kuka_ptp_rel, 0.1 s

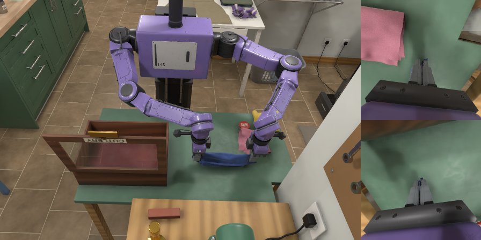R joints 69 -10 112 58 -80 -123 13, 522 107 48, 0 -1 -100, -100 -1 0, 6. L joints 85 64 88 96 -62 -100 -27, 520 345 47, 0 0 -100, 100 1 0, 6. Torso joints 757. Base. Camera 1131 8 931, -68 2 -73, -1 100 4

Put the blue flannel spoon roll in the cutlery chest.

R: PTP_REL {A1 0.67, A2 -0.03, A3 0.01, A4 0.02, A5 0.94, A6 -0.57, A7 0.49}
R: GRIP(3.7)
L: PTP_REL {A1 0.72, A2 0.01, A3 -0.03, A4 0.06, A5 0.75, A6 -0.80, A7 0.39}
L: GRIP(2.3)
